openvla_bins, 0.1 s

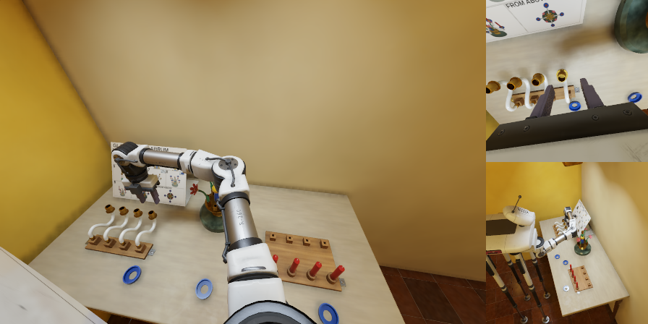R -382 156 665, 1 82 57, 100 5 -8, 50. Base. Camera 1485, 0 -79 -62

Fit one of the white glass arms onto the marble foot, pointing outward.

125 135 131 128 130 130 117 128 128 128
